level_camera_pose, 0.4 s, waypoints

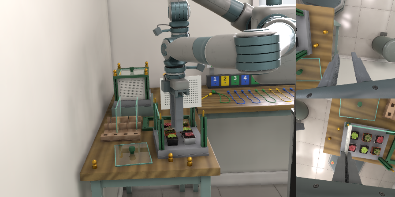R 111 284 1330, 0 100 1, -8 -1 100, 3. L 77 393 1134, 0 100 1, 24 1 -97, 33. Base. Camera 586, -1 25 97, 100 5 0
R528571582500600501492499600003 L519598534500600501524501403033 B500500500

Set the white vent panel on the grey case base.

R528595582500600500494499600000
